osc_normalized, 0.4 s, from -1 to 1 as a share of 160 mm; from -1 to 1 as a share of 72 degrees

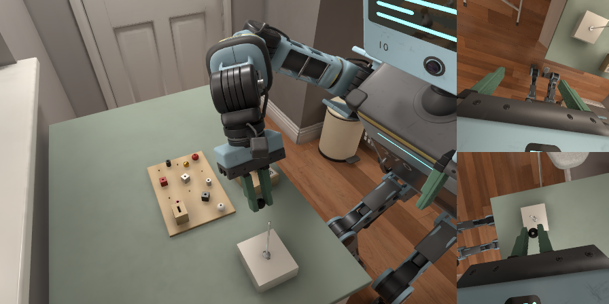R 572 -33 178, 1 41 -91, 100 -3 0, 19. L 420 207 278, 0 0 -100, 0 -100 0, 110. Base. Camera 778 251 617, -34 -66 -67, -88 48 -3

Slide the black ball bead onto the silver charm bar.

[0.003, 0.189, 0.006, 0.001, 0.002, -0.010, 1.00, 0.000, 0.000, 0.000, 0.000, 0.000, 0.000, -1.00, 0.000, 0.000, 0.000]
